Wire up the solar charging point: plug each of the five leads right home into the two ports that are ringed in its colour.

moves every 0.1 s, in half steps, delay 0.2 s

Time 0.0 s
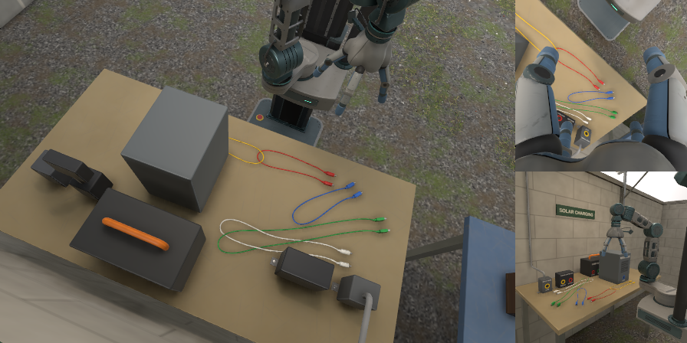C565 R576643385500600500591500459160t500407658i593500658m500593658r407500658e535606438

hold
B501500496
B503500487
B505500474
R498500499 B508500462
B510500451
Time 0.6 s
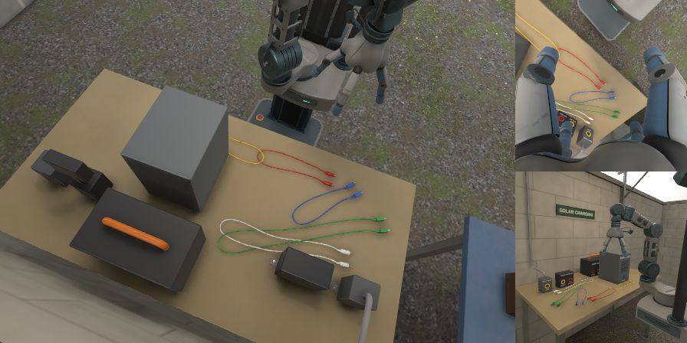C565 R571643384500600500590500456160t500407658i593500658m500593658r407500658e532606438

B512499442
R498500500 B514499435
B515499430
R498500500 B516499427
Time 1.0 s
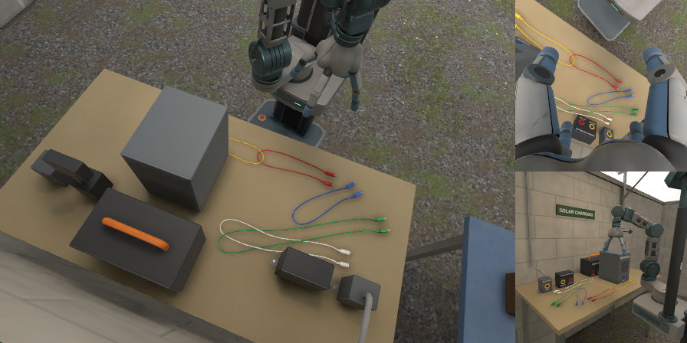C565 R548643380500600500579500439160t500407658i593500658m500593658r407500658e522606440

B516499425
B516499426
B515499429
B514499435
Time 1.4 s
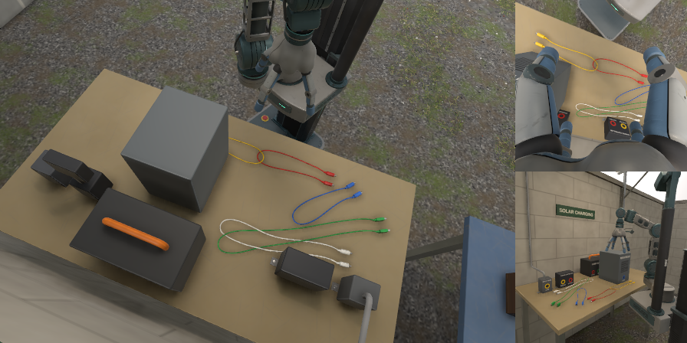C565 R524643380500600500565500424160t500407658i593500658m500593658r407500658e510606445

B512499443
B510499452
B508499462
R502500500 B506500473
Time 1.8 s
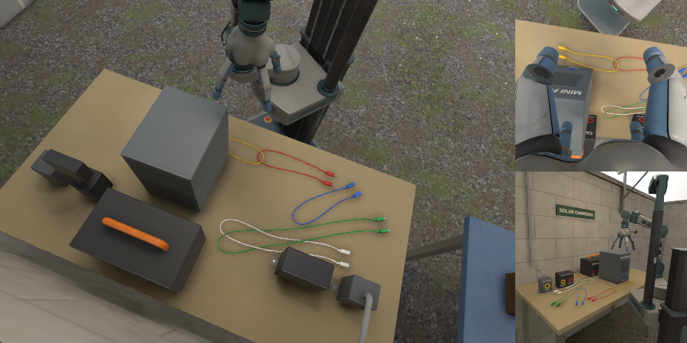C565 R503643385500600500550500413160t500407658i593500658m500593658r407500658e501606451

B504500486
R504500499 B502500498
B501500509
B501500521
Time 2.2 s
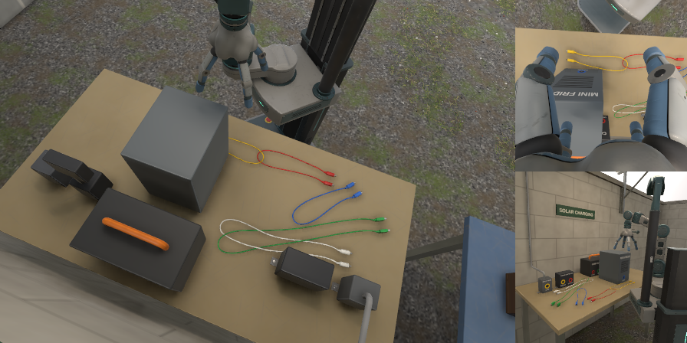C565 R497643386500600500545500411160t500407658i593500658m500593658r407500658e498606453

B502500533
B504500542
B505500550
R500500498 B506500558
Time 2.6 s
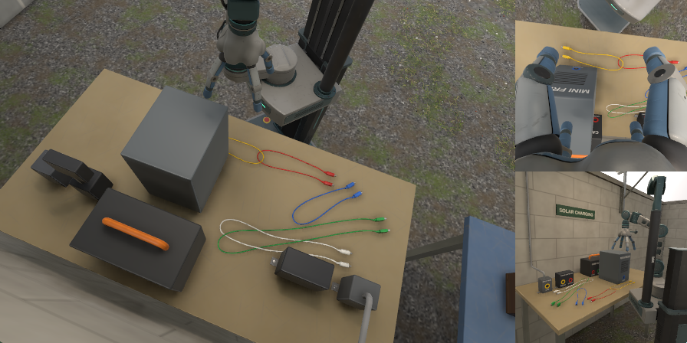C565 R504643381500600500553500415160t500407658i593500658m500593658r407500658e499606448

B506500565
R502500500 B507500571
B507500575
B507500577
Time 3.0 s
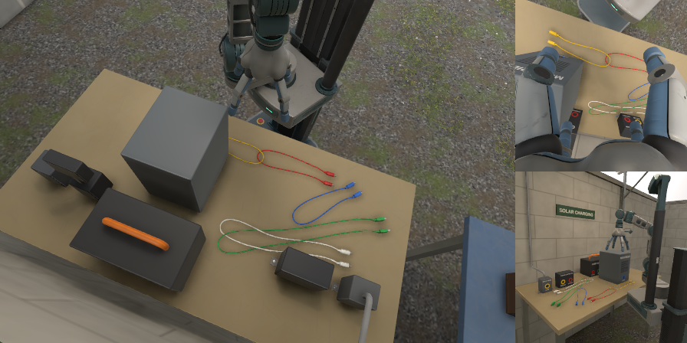C565 R520643372500600500569500427160t500407658i593500658m500593658r407500658e502606436

B507500577
B508500577
B507500575
B507500570
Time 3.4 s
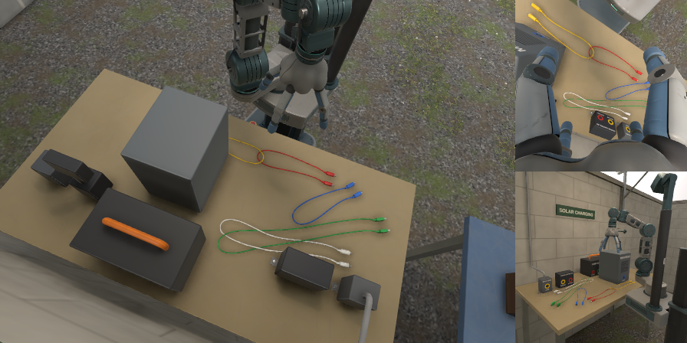C565 R541643365500600500584500446160t500407658i593500658m500593658r407500658e509606423

B506500564
B506500557
B505500549
B504500539
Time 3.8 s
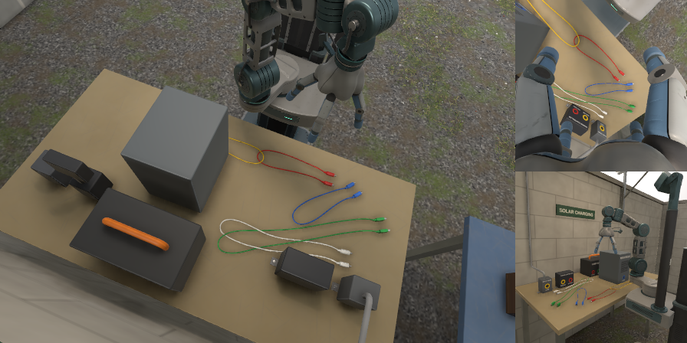C565 R562643364500600500594500465160t500407658i593500658m500593658r407500658e516606414

B503500529
B502500518
R498500499 B501500508
hold
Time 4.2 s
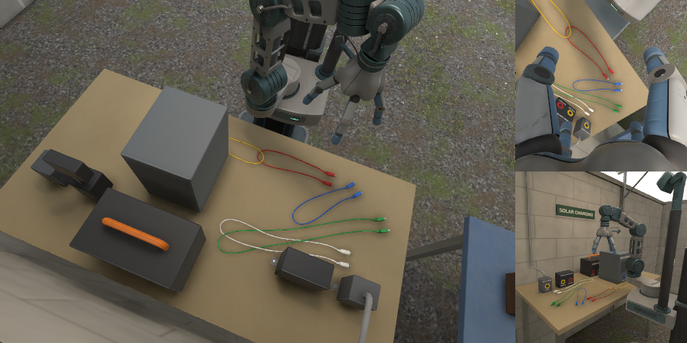C565 R569643364500600500596500473160t500407658i593500658m500593658r407500658e521606410

hold
hold
R496506493497512497500t500504500i496500500m500496500r504500500 B500500500
R492512485497526495500t500512500i488500500m500488500r512500500
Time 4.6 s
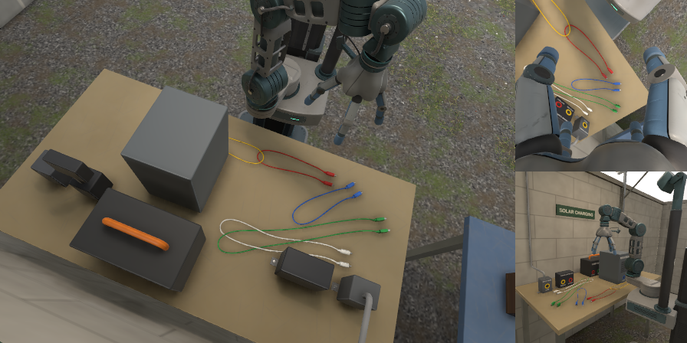C565 R569643364500600500596500473160t500407658i593500658m500593658r407500658e521606410

R488516478496538491500t500512500
R487520472493546489500t500511499i489500499m500489499r511500499
R485526471491550490500t500511499i490500499m500490499r510500499
R484530469494552491500t500511500i489500500m500489500r511500500
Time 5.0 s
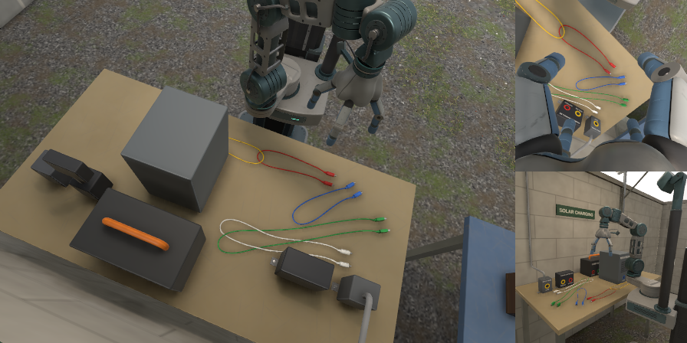C565 R567647360505600496586493449142t500420658i581500658m500581658r419500658e518606413

R488532468494548491500t500513500i488500500m500488500r512500500
R489532470494544493500t500513500i488500500m500488500r512500500e510506522
R487536470494546493500t500512500i488500500m500488500r512500500e535510533
R490542465495550495500t500512500i488500500m500488500r512500500e547512532
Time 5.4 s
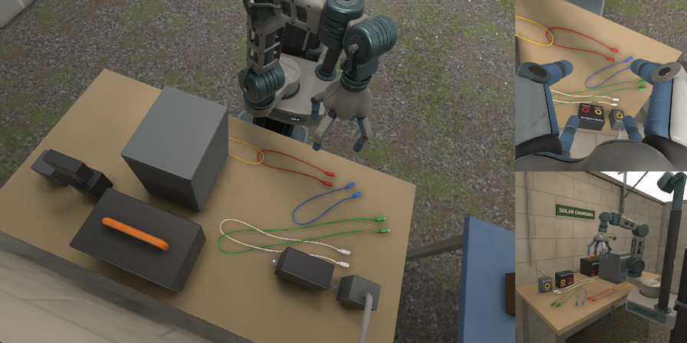C565 R564654352509599488557485419110t500437657i566500657m500566657r434500657e517606416

R483548463497552495500t500512500i488500500m500488500r512500500e540508519
R478550462495554497500t500512500i488500500m500488500r512500500e526504506
R478552460494554499500t500512500i488500500m500488500r512500500
R480554460494554499500t500512500i488500500m500488500r512500500
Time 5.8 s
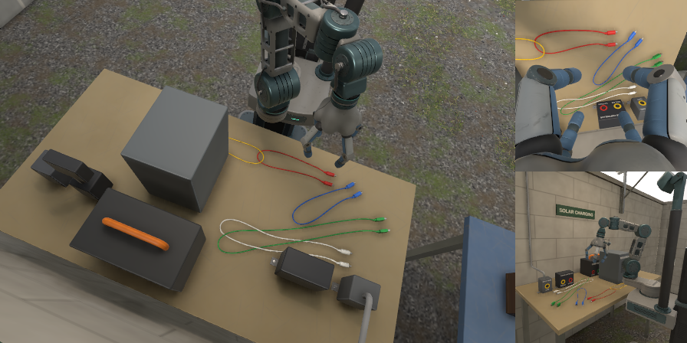C565 R560665344506598482521481404082t500452657i552500658m500552658r448500658e524608420

R480556460494554499500t500512500i488500500m500488500r512500500
R476556461492554502500t500512500i488500500m500488500r512500500
R476556461493554504500t500512500i488500500m500488500r512500500
R474554461491554504500t500512500i488500500m500488500r512500500
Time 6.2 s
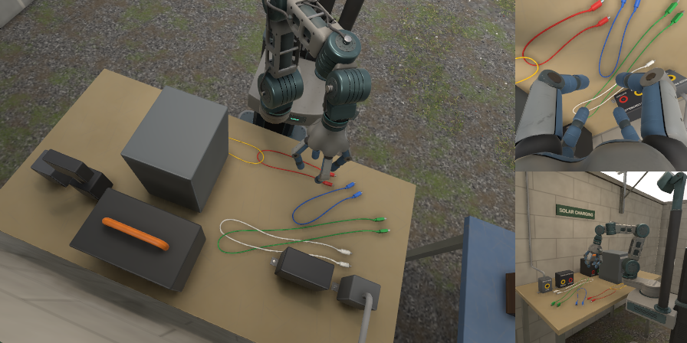C565 R556676336499597477486477404056t500465657i540500658m500540658r460500658e528607416

R470554462489552507500t500512500i488500500m500488500r512500500
R469552464489552507500t500512500i487500500m500487500r513500500
R467550465487552507500t500505500i487500500m500487500r513500500
R465548467486552510500t500503500i492500500m500492500r508500500
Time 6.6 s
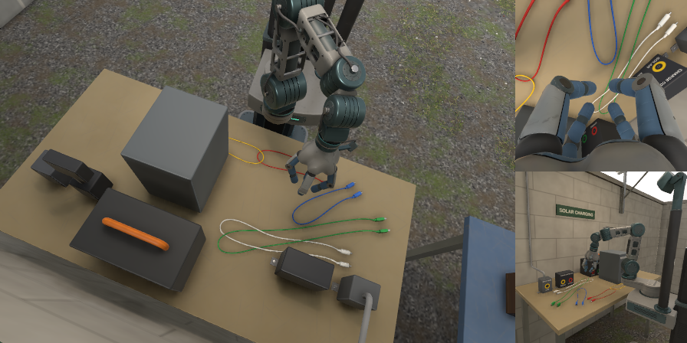C565 R549687328485596474450470418027t500480658i526500658m500526658r474500658e535606408

R462544472486552510500t500510496i487500494m500487494r513500494
R461542475484552510500t500502500i496500500m500496500r504500500
R457538477482550511500t500509495i484500492m500484492r516500492
R456534482480550511500t500497501i502500502m500502502r498500502
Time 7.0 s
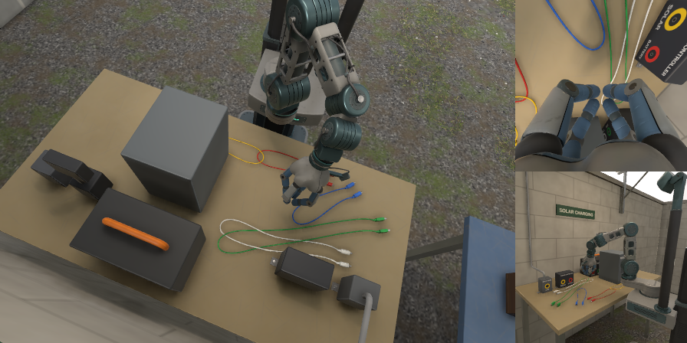C565 R540697321469591474426460447007t500488656i514500655m500514655r486500655e543606398

R454530489481550513500t500497502
R453526491481548513500
R452522495479548513500
R451518500479548513500
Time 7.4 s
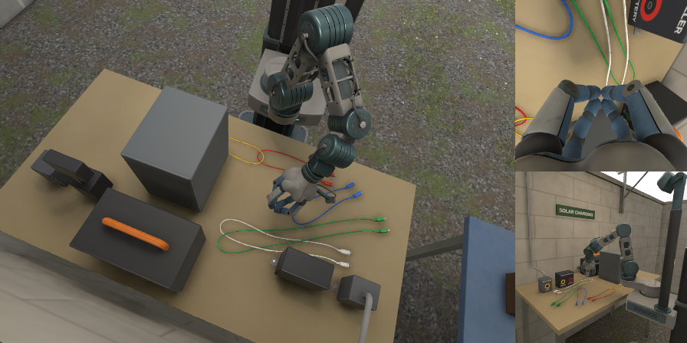C565 R530704318452585477416448484011t500485657i515500657m500515657r485500657e549608388

R450516506479548513500
R451514510479548513500
R448514517479548513500
R447512521479548513500
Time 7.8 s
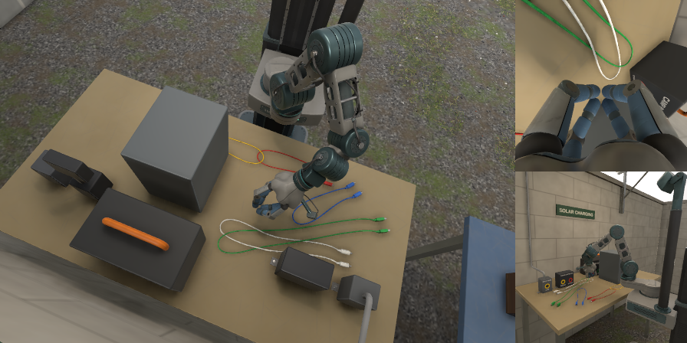C565 R517708320435575486425440527012t500485658i515500657m500515657r485500657e554612379

R446510525479550515500
R445512530481550515500
R447514536483548516500
R446516542485550516500
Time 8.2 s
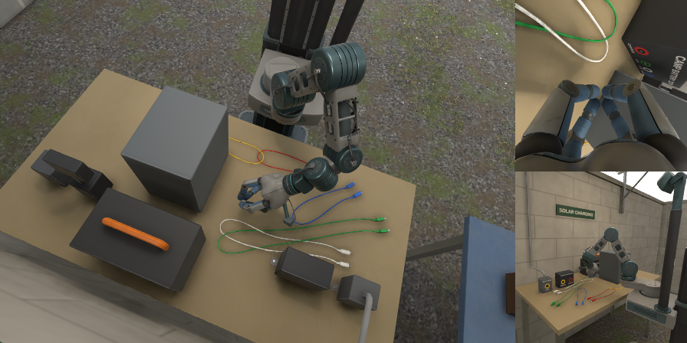C565 R506710325426567499445440557012t500485658i515500657m500515657r485500657e556617370

R451516543489546515500
R456518540493540512500
R467516533494530510500
R475510525496522507500
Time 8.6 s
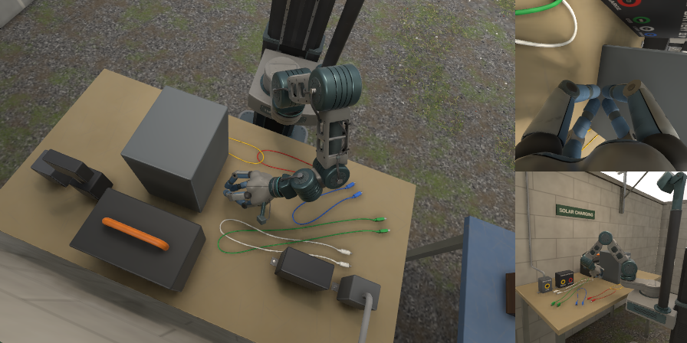C565 R496713335422560520474441577012t500485658i515500657m500515657r485500657e554624361

R487506515499514504500
hold
R498500500
hold
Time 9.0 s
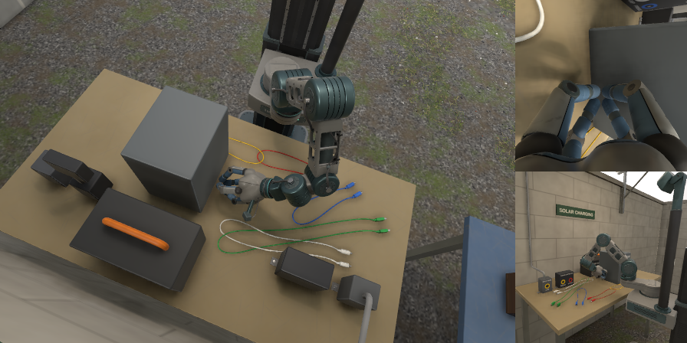C565 R492715339423557528486442580012t500485658i515500657m500515657r485500657e552626358

R500500500
R498500500
R491500504
R483500508
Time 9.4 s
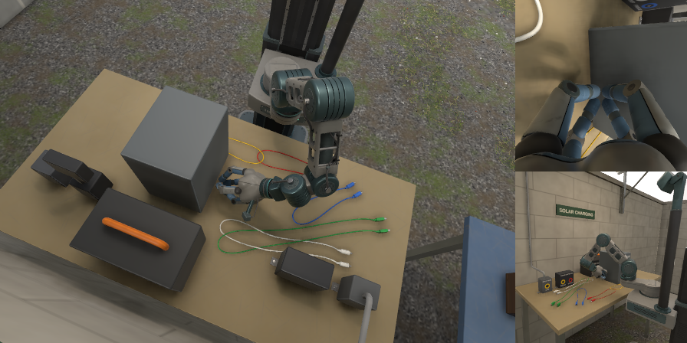C565 R492715339423557528485442580012t500485658i515500657m500515657r485500657e552626358

R483500508
R485500508
R487500507
R485500508
